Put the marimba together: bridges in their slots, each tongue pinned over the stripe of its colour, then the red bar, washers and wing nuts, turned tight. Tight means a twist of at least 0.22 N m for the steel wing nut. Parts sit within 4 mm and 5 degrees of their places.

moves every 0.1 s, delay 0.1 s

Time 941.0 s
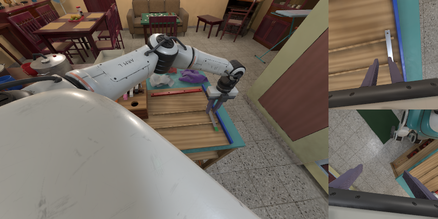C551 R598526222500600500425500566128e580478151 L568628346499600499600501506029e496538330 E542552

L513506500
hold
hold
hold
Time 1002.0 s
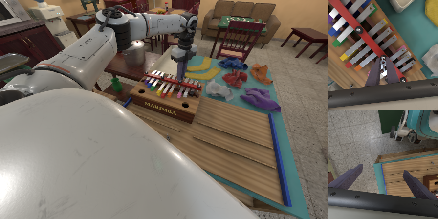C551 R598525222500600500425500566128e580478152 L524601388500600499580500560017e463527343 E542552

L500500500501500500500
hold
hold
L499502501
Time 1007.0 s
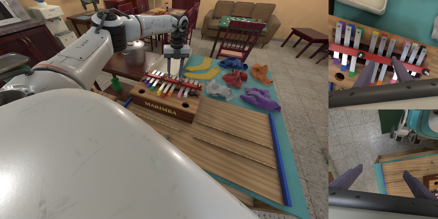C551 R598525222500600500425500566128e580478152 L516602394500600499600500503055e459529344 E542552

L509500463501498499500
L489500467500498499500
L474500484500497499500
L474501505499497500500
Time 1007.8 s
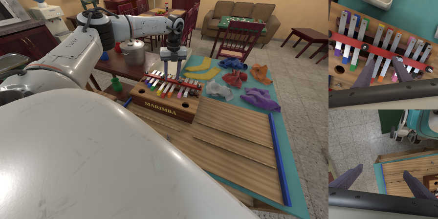C551 R598525222500600500425500566128e580478152 L511602391501600499599499511056e450528345 E542552

L529500500501497501500
L525500479501497500500
L512501464501498499500e484492502
L493500467500498499500
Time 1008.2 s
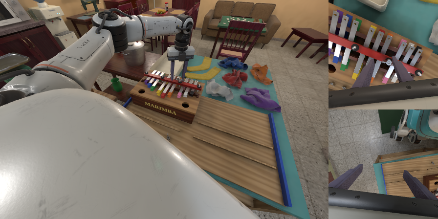C551 R598525222500600500425500566128e580478152 L520603388500600500599500515056e460529344 E542552

L475500482
L473501503499498500500
L479501518499497500500
L490501527499497500500
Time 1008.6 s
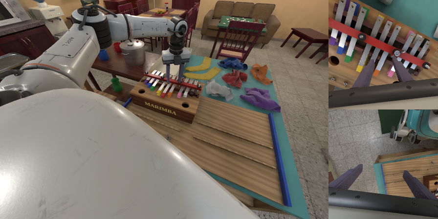C551 R598525222500600500425500566128e580478152 L512603384501600500598499518056e448527344 E542552

L501501529500497501500
L518500519501497501500
L530500504501498500500
L526500487
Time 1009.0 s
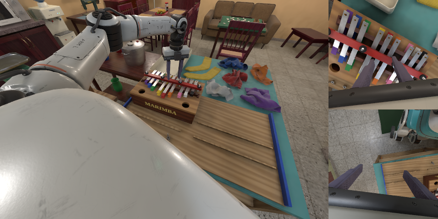C551 R598525222500600500425500566128e580478152 L515603392500600499598500522055e456529344 E542552

L516500477500499500485
L512503486
L513506500
L508505506
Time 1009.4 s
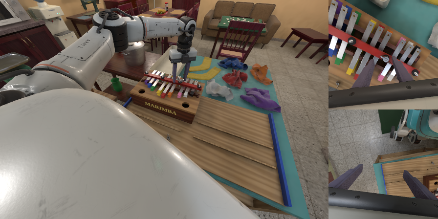C551 R598525222500600500425500566128e580478152 L522604387500600500597500523056e461529344 E542552

hold
hold
hold
hold
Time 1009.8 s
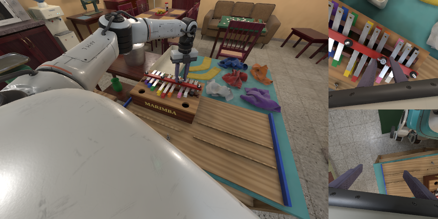C551 R598525222500600500425500566128e580478152 L524605389500600499597500523040e464530344 E542552

hold
hold
L500499500500500500460
hold
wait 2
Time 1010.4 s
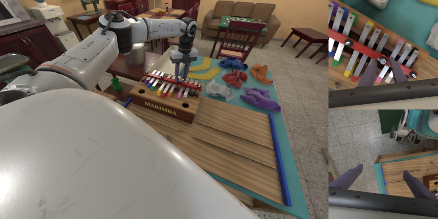C551 R598525222500600500425500566128e580478152 L523605389500600500597500523040e464530344 E542552

hold
hold
L500501500500503500500
L500501500500519500500
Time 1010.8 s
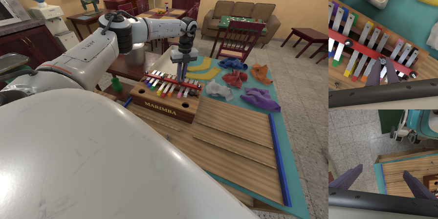C551 R598525222500600500425500566128e580478152 L524605389500600500597500523016e464530344 E542552

L500501500500535499500
L500501500500542499500
L500501500500544500500
L500501500500544500500
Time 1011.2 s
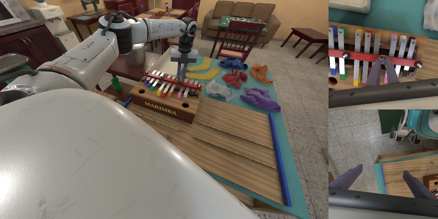C551 R598525222500600500425500566128e580478152 L523605389500600500598500481016e464530344 E542552

L500501500500544500500
L500501500500545500500
L501501500500543500500e499499499
L501501499500533500500
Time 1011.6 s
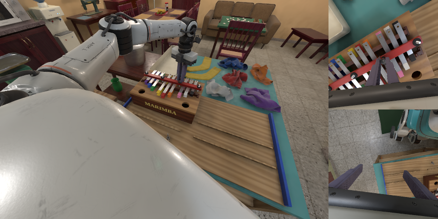C551 R598525222500600500425500566128e580478152 L523605389500600500566500425016e464531344 E542552

L501501499500522500500
L501501499500518499500
L500501499500517499500
L500501499500517500500
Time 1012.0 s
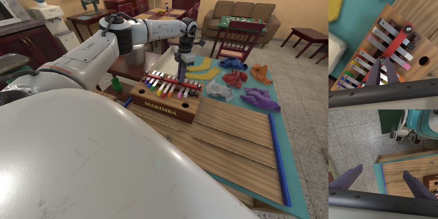C551 R598525222500600500425500566128e580478152 L523605389500600500536500407016e464531344 E542552

L501501499500517500500
L501501499500518500500
L501501499500518500500
L500501499499518500500
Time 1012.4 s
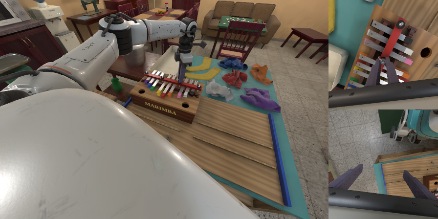C551 R598525222500600500425500566128e580478152 L523605389500600500515500401016e464531344 E542552

L500500500500495500500
hold
hold
hold
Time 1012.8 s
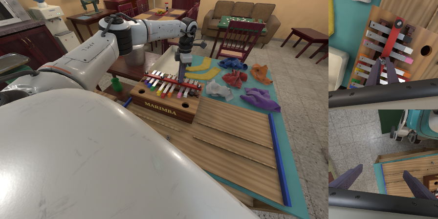C551 R598525222500600500425500566128e580478152 L524605389500600500513500401016e463531344 E542552

hold
L500500500500510500500
L500500500500519500500
L500500500500516500500
hold
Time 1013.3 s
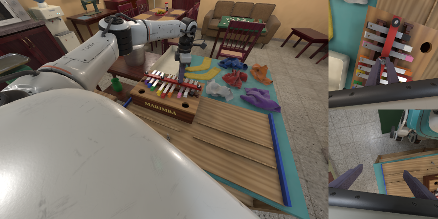C551 R598525222500600500425500566128e580478152 L524605389500600500502500400016e464531344 E542552

hold
L500500500500504500514
hold
hold
hold
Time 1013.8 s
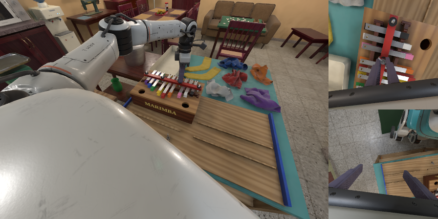C551 R598525222500600500425500566128e580478152 L523605389500600500498500400016e463532344 E542552

hold
hold
hold
hold
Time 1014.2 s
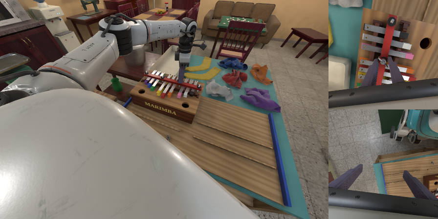C551 R598525222500600500425500566128e580478152 L524605389500600500495500400030e463532344 E542552

L499489499
L496479497500498500504
L484478486500489500500
L470485475500480500500
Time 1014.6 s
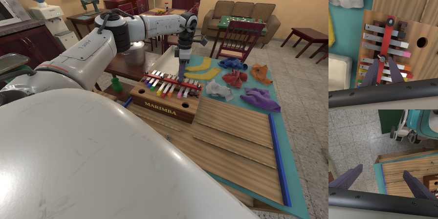C551 R598525222500600500425500566128e580478152 L522599387500600500499500400030e462529344 E542552

L463495470500475500500
L462505468499474500500
L463513468499474500500
L463518467499474500500e456504491
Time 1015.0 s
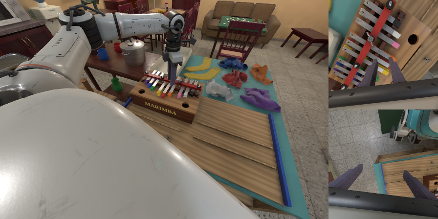C551 R598525222500600500425500566128e580478152 L507598374500600501535501406034e440527344 E542552

L462522467499474500500
L462523468499474500500
L462523468499474501500
L463523468499474501500
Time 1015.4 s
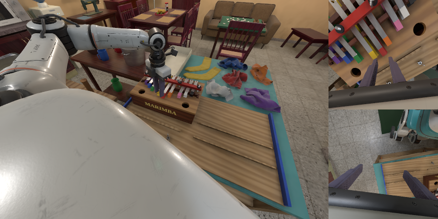C551 R598525222500600500425500566128e580478152 L490608360500600501568501427034e421531338 E542552

L463523468499474500500
L463523469499474500500
L463523469499474500500
L464523468500475500500
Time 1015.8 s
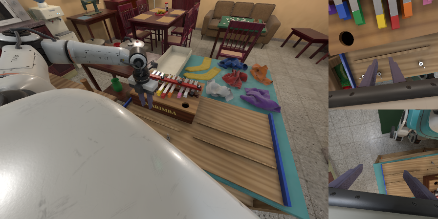C551 R598525222500600500425500566128e580478152 L474618346500600500591500459034e404535329 E542552

L464523469500475500500
L466523471499476500500e473503468
L473520477499481500500e481502476
L483515485500488500500e489501484
